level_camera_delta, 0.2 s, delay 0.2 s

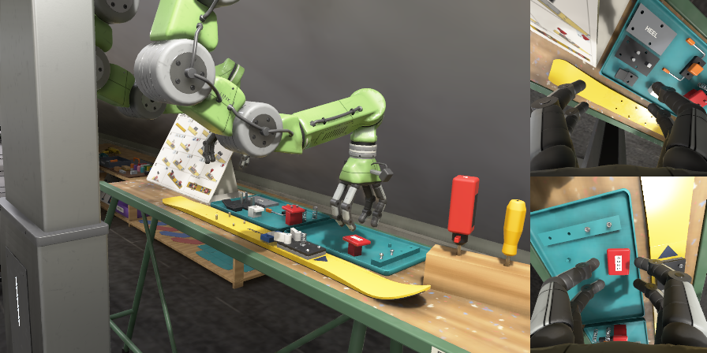R 223 306 1018, 1 100 0, -86 0 -51, 49, tips 18 -34 146, 18 30 146, -18 30 146, -18 -30 146. L -105 239 1378, 0 100 0, 94 0 -33, 94, tips 18 55 147, 18 -55 147, -18 -55 147, -18 55 147. Base. Camera 1249, 1 20 98, 100 -4 0

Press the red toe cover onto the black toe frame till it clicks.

R500510500500500500502t500501500i500503501m500502501r500497501 L500500500500500500501t500500500i500499500m500499500r500500500 B500500500
